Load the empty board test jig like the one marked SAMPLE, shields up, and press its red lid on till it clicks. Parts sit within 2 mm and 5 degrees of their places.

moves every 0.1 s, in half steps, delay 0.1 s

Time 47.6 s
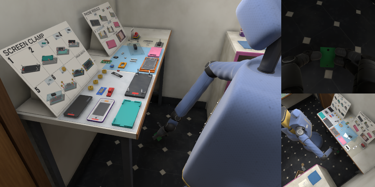C534 R536810542469584545575492566034t500470659i515527660m485527660e626649545

R500454500e500460500
R500458500e499464498
R500456500e499462498
R500454500e497460499
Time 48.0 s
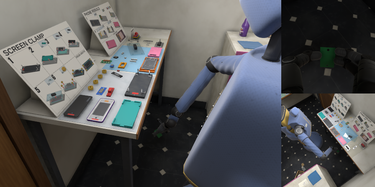C534 R537800542469584545575492566034t500470659i515527660m485527660e626640545

R500452500m500497499e498460501
R500458500e497464499
R500458500e499464498
R499456498e499462498
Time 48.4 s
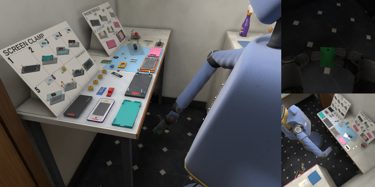C534 R537791542469584545575492566034t500470659i515527660m485527660e626631545

R500456500e497462499
R500458500e497464499
R500458500e499464498
R499454498e499460498
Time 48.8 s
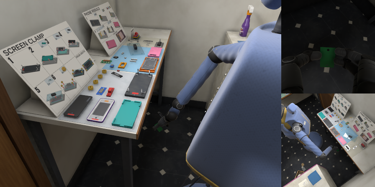C534 R537783542469584545575492566034t500470659i515527660m485527660e626622545

R502450499e500456500
R500452500e500458500
R500456500e499462498
R499456498e497460499
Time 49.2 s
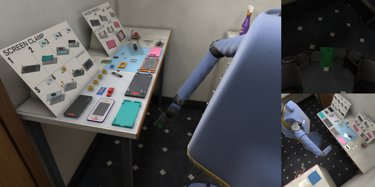C534 R537773542469584545575492566034t500470659i515527660m485527660e627613545

R501456497e497460499
R499454498e499460498
R500452500e499458498
R500452500e497458499
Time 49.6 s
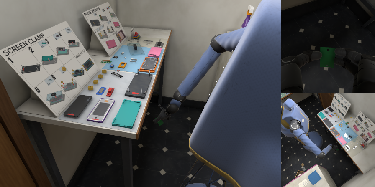C534 R537764542469584545575492566034t500470659i515527660m485527660e626604545

R500454500e497458499
R499452498e500458500
R499452498e500460500
R501456497e500462500
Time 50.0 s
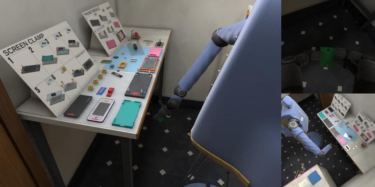C534 R537755542469584545575492566034t500470659i515527660m485527660e626594545

R500460500e497464499
R500460500e499464498
R500456500e499462498
R501454497e499460498
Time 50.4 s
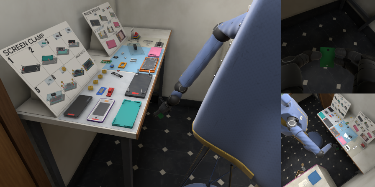C534 R536746542469584545575492566034t500470659i515527660m485527660e626586545

R499454498e497458499
R499458498e495462498
R500464500e494466496
R501472497e497474497
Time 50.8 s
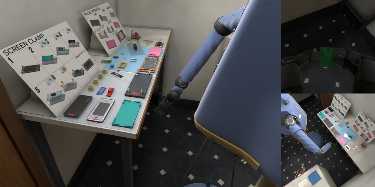C534 R536737542469584545575492566034t500470659i515527660m485527660e626577545

R501480497e497484499
R501488497
hold
hold
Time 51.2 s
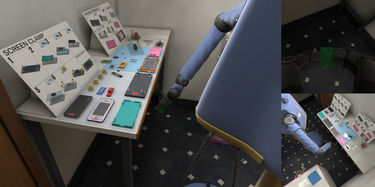C534 R537734543469584545575492566034t500470659i515527660m485527660e625572545

hold
R507482514499500503500
R516468533498498505500
R527454552495496508500
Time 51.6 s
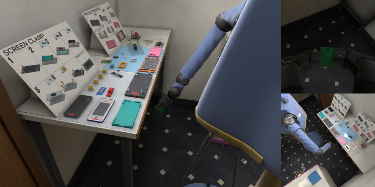C534 R538732545468584545575493566034t500470659i515527660m485527660e627571545

R532444565493496511500
R537438574493496511500
R537438574494496513500
R538436576494496513500
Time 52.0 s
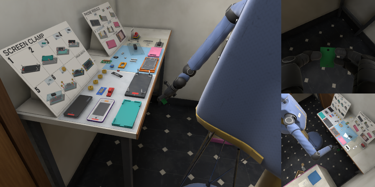C534 R544721558461583540573502568034t500470659i515527660m485527660e640560548

R538436576492494513500
R535436574492494513500e565450498
R537438574493496511500
R535436574493496511500
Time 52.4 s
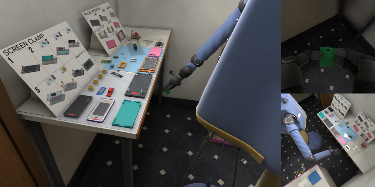C534 R552708575452581534570512570034t500470659i515527660m485527660e657549548

R538438576494496513500
R538438576494496513500
R536436576494496513500
R535436574494494513500
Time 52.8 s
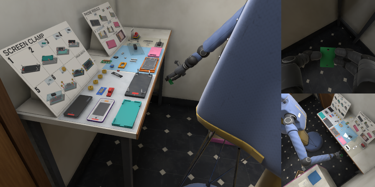C534 R560695591444578529567522571034t500470659i515527660m485527660e670540546

R537438574493494511500e533476490
R537438574491496512500e523480494
R535438574492496513500e523484492
R537438574494496513500e519490493
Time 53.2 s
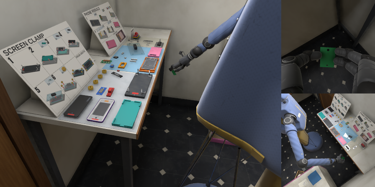C534 R567683607437574522562532572034t500470659i515527660m485527660e679535544

R537436574494496513500
R535434574496496512500
R535434573496496512500
R530430570497494514500
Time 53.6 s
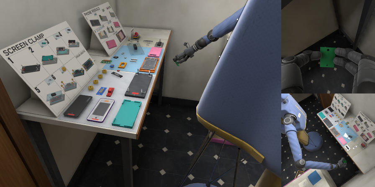C534 R575670623429569517556540572034t500470659i515527660m485527660e683532542

R528428566499494515500
R525424563504494518500
R521420558507494519500
R515414552511494519500
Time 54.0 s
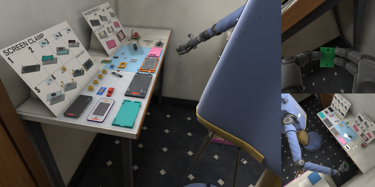C534 R580654638421560514548546575034t500470659i515527660m485527660e685531541

R508410546516492522500
R499406539521492524500
R494404530524494525500
R486404520528496526500
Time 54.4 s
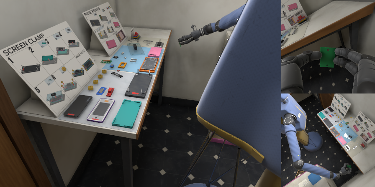C534 R581635648412545515536543583034t500470659i515527660m485527660e687532540

R481408513530496525500e497518499
R478408510532496525500e489516504
R478412510532498525500
R467422510531500527500
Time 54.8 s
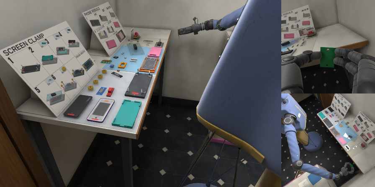C534 R577616651406526520527529592034t500470659i515527660m485527660e689532539

R454436508531500527500
R430468506530500525500
R410494505528500524500
R403512503525500523500
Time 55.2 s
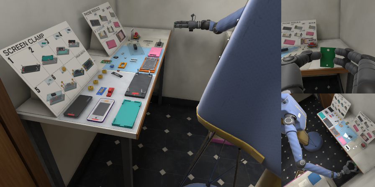C534 R566606654403505523523512597034t500470659i515527660m485526660e683538541

R411518500523502522500
R431516497517502517500
R452510496513502512500
R477502495
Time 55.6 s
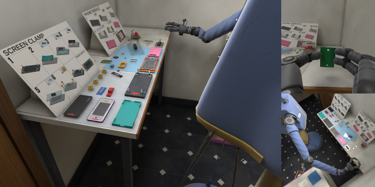C534 R550609656403490522522501598034t500470659i515527660m485526660e665554545

R489498493
R498494494501502502500
hold
hold
